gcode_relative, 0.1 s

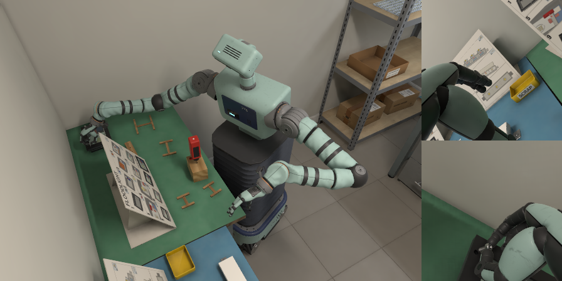R 597 -571 53, 21 15 -97, 84 -53 10, 0, tips 15 29 90, 16 47 91, 5 36 57. L 463 266 149, 43 -12 -89, -86 23 -45, 81, tips 13 10 103, 18 -89 104, 3 -89 105. Base. Camera 985 637 1165, -51 -48 -71, -66 75 -4

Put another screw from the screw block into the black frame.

T1 G91 G1 X-0.2 Y0.6 Z-1.1 A0.7 B-0.4 C0.0 S0.0
